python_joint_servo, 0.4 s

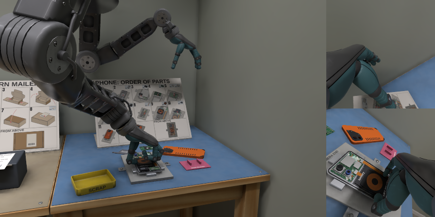R joints -28 20 -54 100 -53 -56 82, 156 -45 22, -1 0 -100, 100 -2 -1, 30, tips 16 16 107, 16 78 107, 6 43 74, -10 40 66. L joints -11 19 -8 139 6 -89 20, 402 220 328, 0 0 -100, -100 0 0, 96, tips 15 12 123, 21 -106 124, 4 -106 125, -13 -107 122. Torso joints 589. Base. Camera -23 -805 368, 30 93 -20, 95 -30 1
right.servo_j([-0.495, 0.352, -0.950, 1.738, -0.918, -0.974, 1.424])
right.gripper.move(0.030)
right.move_thumb(0.016, 0.016, 0.107)
right.move_index(0.016, 0.078, 0.107)
right.move_middle(0.006, 0.043, 0.074)
right.move_ring(-0.010, 0.040, 0.066)
left.servo_j([-0.197, 0.332, -0.143, 2.434, 0.108, -1.548, 0.342])
left.gripper.move(0.096)
left.move_thumb(0.015, 0.012, 0.123)
left.move_index(0.021, -0.106, 0.124)
left.move_middle(0.004, -0.106, 0.125)
left.move_ring(-0.013, -0.107, 0.122)
torso.move(0.589)
base.move(0.000, 0.000, 0.000)

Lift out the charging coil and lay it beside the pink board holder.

right.servo_j([-0.494, 0.351, -0.951, 1.737, -0.918, -0.974, 1.424])
right.gripper.move(0.010)
right.move_thumb(0.016, 0.025, 0.105)
right.move_index(0.017, 0.069, 0.105)
right.move_middle(0.006, 0.043, 0.071)
right.move_ring(-0.010, 0.040, 0.063)
